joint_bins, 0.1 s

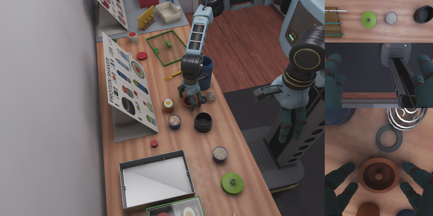R joints 78 27 -100 87 -101 75 135, 483 -89 24, 0 0 -100, -31 95 0, 72, tips 19 -44 131, 19 44 131, -19 44 131, -19 -44 131. L joints 156 66 -127 123 -57 98 -39, 350 260 342, 0 0 -100, 0 -100 0, 112, tips 19 66 131, 19 -66 131, -19 -66 131, -19 66 131. Torso joints 757. Base. Camera 679 557 877, -6 -60 -80, -98 20 -8

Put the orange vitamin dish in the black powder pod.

128 128 128 128 128 128 128 150 128 131 128 128 124 128 128 124 128 128 132 128 128 128 128 128 128 128 128 255 128 128 128 128 128 128 128 128 128 128 128 128 128 128 128 128
